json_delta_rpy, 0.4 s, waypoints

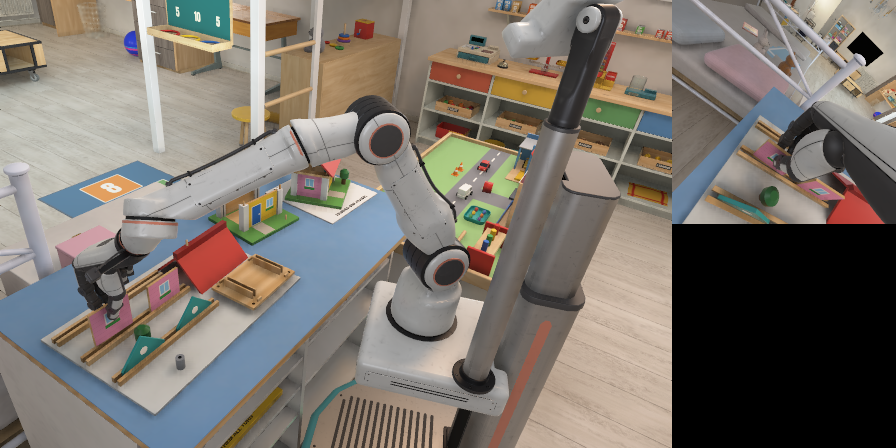R 688 274 102, -1 0 -100, 96 -29 -1, 0, tips 23 59 176, 30 81 177, 5 79 175, -14 57 94, -31 56 84. Base. Camera 146 918 819, 13 -83 -53, -97 -21 9

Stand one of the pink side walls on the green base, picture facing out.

{"arm": {"position": {"x": -7.9, "y": -50.6, "z": 60.4}, "rotation": {"roll": -0.2, "pitch": 0.3, "yaw": 6.7}, "thumb": {"thumb_x": 1.3, "thumb_y": 23.5, "thumb_z": -9.3}, "index": {"index_x": -0.4, "index_y": -11.0, "index_z": -3.8}, "middle": {"middle_x": 1.0, "middle_y": -9.8, "middle_z": -4.9}, "ring": {"ring_x": 0.0, "ring_y": 0.0, "ring_z": 0.1}, "little": {"little_x": 0.3, "little_y": 0.0, "little_z": 0.1}}, "base": {"forward": 0.0, "left": 0.2, "turn_left": 0.0}}
